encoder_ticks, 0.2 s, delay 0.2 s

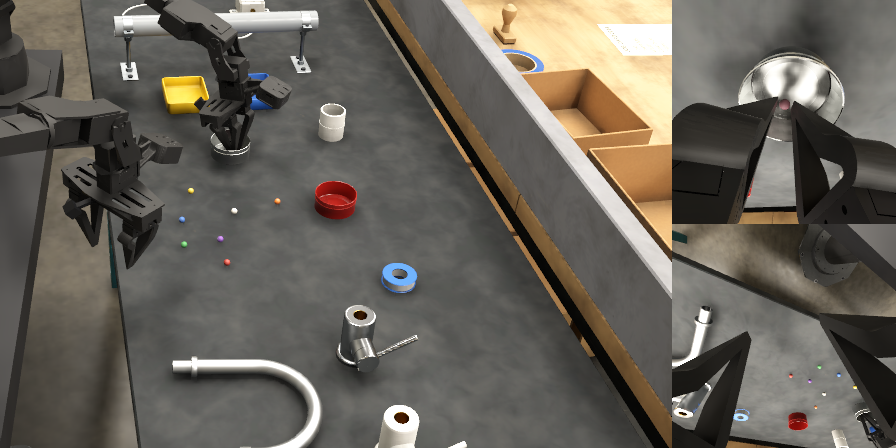R joints 44 1 104 0 75 -1, 314 -225 129, 0 0 -100, -70 71 0, 66. L joints 32 34 78 1 59 0, 508 186 19, 14 -10 -99, 53 85 -1, 14. Camera 384 -1267 977, 17 78 -61, 99 -14 9
2547,2054,3234,2050,2902,2040,66,2415,2430,2930,2054,2720,2046,14

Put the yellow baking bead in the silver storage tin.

2546,2054,3234,2050,2902,2040,66,2421,2420,2889,2054,2789,2046,14
